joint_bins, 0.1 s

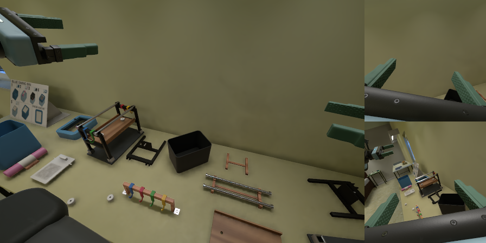R joints 67 44 -17 119 -73 55 -16, 465 -131 506, 27 96 -7, 96 -28 -9, 110. L joints 92 112 -34 137 -108 37 26, 406 401 618, 99 -12 -7, -14 -92 -37, 110. Torso joints 457. Base. Head 23 35. Camera 164 34 649, 75 32 -58, 40 -92 0

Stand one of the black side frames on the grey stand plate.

128 128 128 128 128 128 128 255 128 128 128 128 128 128 128 255 128 147 135 132 128 128
